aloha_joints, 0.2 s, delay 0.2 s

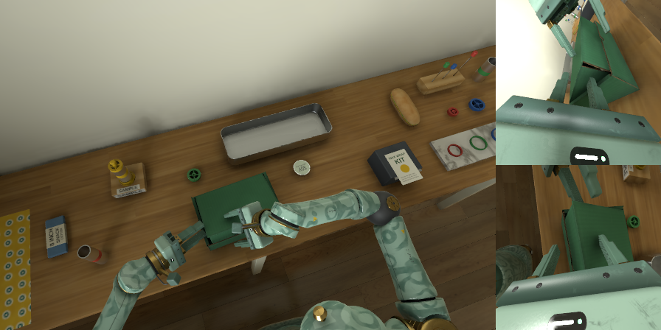R joints 113 6 -72 99 -125 88 -36, 498 147 119, 22 56 -80, 93 14 35, 74. L joints 103 90 -86 123 -29 36 -157, 517 241 118, 45 -87 -19, -33 3 -94, 36. Torso joints 149. Base. Camera 291 159 962, 42 -10 -90, -23 -97 0
[1.806, 1.568, -1.504, 2.140, -0.511, 0.630, -2.743, 0.33, 1.967, 0.100, -1.258, 1.723, -2.177, 1.534, -0.622, 0.68, 0.149, 0.000, 0.000, 0.000]

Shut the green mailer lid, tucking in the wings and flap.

[1.799, 1.608, -1.494, 2.101, -0.495, 0.718, -2.809, 0.33, 1.966, 0.099, -1.258, 1.721, -2.174, 1.536, -0.624, 0.67, 0.149, 0.000, 0.000, 0.000]
